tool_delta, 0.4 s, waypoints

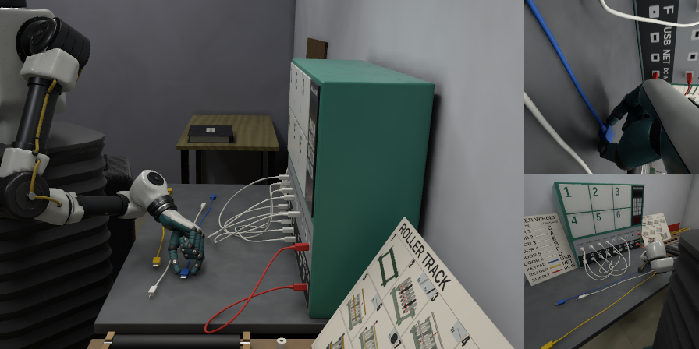R -165 554 1084, -1 76 -65, 100 0 -1, 10, tips 14 30 125, 15 66 126, 7 44 74, -10 40 66, -21 39 59. Base. Camera 1386, 1 28 96, 100 -2 0

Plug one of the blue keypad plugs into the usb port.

R501500501500500500490t501506500i501493500m500500500r500500500l500500499 B500500500
